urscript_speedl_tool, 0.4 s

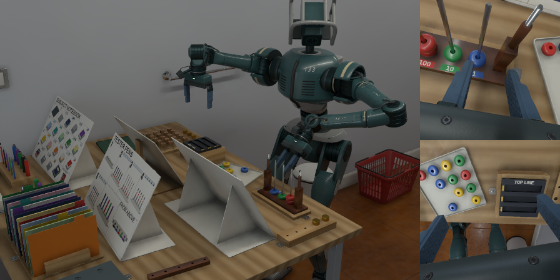R -51 688 2059, 1 100 0, -76 0 65, 110. L 275 880 1846, -59 70 -40, -57 -1 82, 40. Base. Camera 994, 0 38 92, 100 1 0

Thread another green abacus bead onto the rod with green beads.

speedl(in_tool([0.000, 0.000, 0.000, 0.00, 0.00, 0.00]), a=5) # right
rq_move(0) # right
speedl(in_tool([0.047, 0.227, 0.054, -0.14, 0.00, 0.15]), a=5) # left
rq_move(163) # left
set_base([0.000, 0.000, 0.000])
